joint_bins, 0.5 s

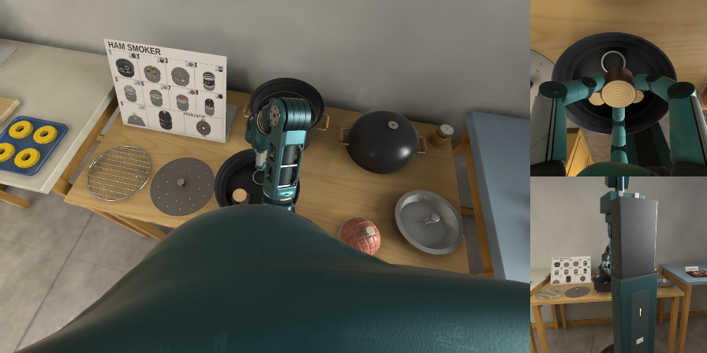R joints 20 19 123 34 -112 146, 452 -73 176, 0 -1 -100, -81 -58 0, 42, tips 0 -29 152, 25 15 151, -26 15 152. Torso joints 642. Base. Camera 92 -10 776, 44 -8 -89, -17 -99 0

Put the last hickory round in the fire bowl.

123 124 126 125 134 125 46 128 128 128 128 128 128 128 128 128 128 128 128 128
